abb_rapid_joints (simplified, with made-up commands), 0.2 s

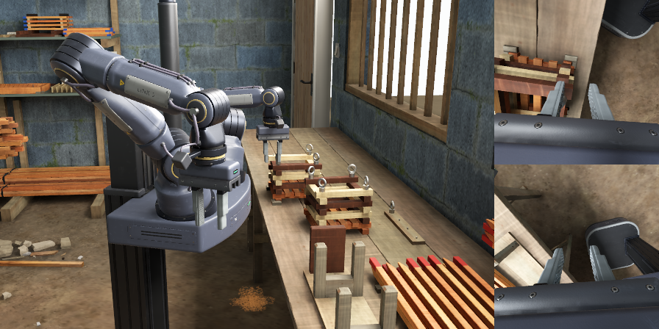R joints -42 -28 -66 113 -45 76 87, 240 -466 283, 0 0 -100, -99 16 0, 38. L joints 129 70 115 134 -78 96 -58, 167 427 174, 0 0 -100, -92 -40 0, 35. Torso joints 568. Base. Camera 569 -1402 670, -25 93 -27, 97 26 -1
T_ROB_R: MoveAbsJ [-42.4,-28.0,-65.5,112.8,-45.5,75.6,87.5], v10, fine, tool0;
T_ROB_R: g_MoveTo 37.8;
T_ROB_L: MoveAbsJ [129.0,69.8,115.2,133.7,-78.2,96.3,-58.0], v10, fine, tool0;
T_ROB_L: g_MoveTo 34.7;
Set_torso [568.3];
Set_base [0.0,0.0,0.0];

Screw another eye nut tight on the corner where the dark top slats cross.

T_ROB_L: MoveAbsJ [129.4,75.1,118.1,134.4,-79.7,101.7,-53.7], v150, fine, tool0;
T_ROB_L: g_MoveTo 34.4;
Set_base [-0.1,0.1,0.0];
